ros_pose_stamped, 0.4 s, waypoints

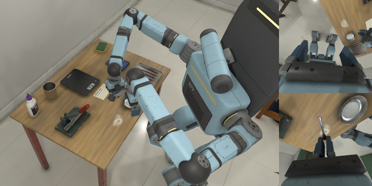R 517 -217 154, -2 17 -99, -99 -17 -1, 9. L 510 40 379, 0 0 -100, 0 -100 0, 94. Camera 760 678 1238, -27 -61 -75, -95 30 10
right_pose: {position: {x: 0.5174, y: -0.2167, z: 0.1537}, orientation: {x: -0.762, y: 0.642, z: 0.061, w: 0.057}}
right_gripper: {position: 0.0089}
left_pose: {position: {x: 0.5098, y: 0.0402, z: 0.3793}, orientation: {x: 1.000, y: 0.001, z: 0.000, w: 0.000}}
left_gripper: {position: 0.0940}

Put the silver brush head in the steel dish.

right_pose: {position: {x: 0.4059, y: -0.2194, z: 0.1188}, orientation: {x: -0.831, y: 0.544, z: 0.094, w: 0.062}}
right_gripper: {position: 0.0000}
left_pose: {position: {x: 0.5098, y: 0.0404, z: 0.3793}, orientation: {x: 1.000, y: 0.001, z: 0.000, w: 0.000}}
